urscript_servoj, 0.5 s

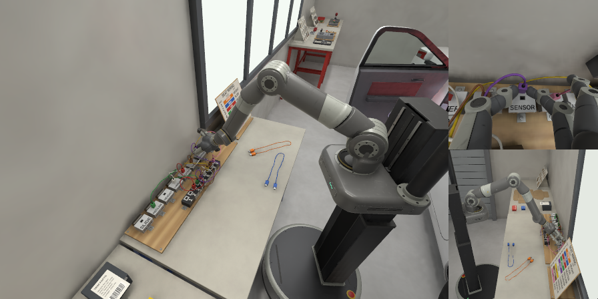R joints 24 60 -3 95 19 -28 83, 734 -364 101, 63 -43 -65, -45 -88 14, 13, tips 0 -21 176, 30 94 176, 0 16 177, -30 94 177. Torso joints 900. Base. Camera 528 639 951, 4 -76 -65, -100 -4 -1
servoj([0.4172, 1.0556, -0.0518, 1.6509, 0.3389, -0.4877, 1.4495])
rq_move(233)
set_thumb([0.000, -0.021, 0.176])
set_index([0.030, 0.094, 0.176])
set_middle([0.000, 0.016, 0.177])
set_ring([-0.030, 0.094, 0.177])
set_torso([0.900])
set_base([0.000, 0.000, 0.0000])

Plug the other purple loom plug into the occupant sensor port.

servoj([0.5522, 1.0608, 0.0463, 1.6825, 0.1328, -0.5409, 1.4664])
rq_move(255)
set_thumb([0.000, -0.013, 0.174])
set_middle([0.000, 0.005, 0.173])
